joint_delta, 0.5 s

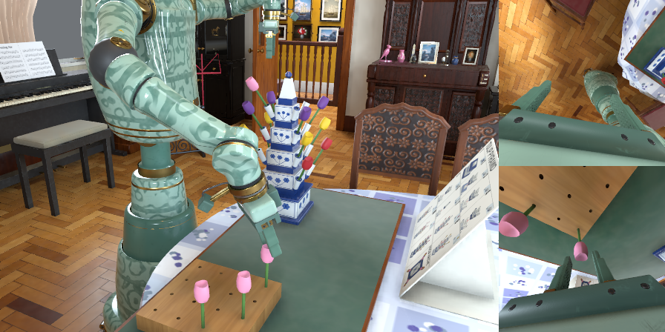R joints 44 69 -66 60 119 -56 -34, 444 -567 145, 30 16 -94, -47 88 1, 38. L joints 97 76 -83 125 -125 122 -172, 346 340 422, 0 0 -100, 1 -100 0, 110. Torso joints 442. Base. Camera 506 -1281 568, -14 93 -34, 99 15 1

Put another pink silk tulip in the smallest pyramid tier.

R480459509439508516454500 B500500500
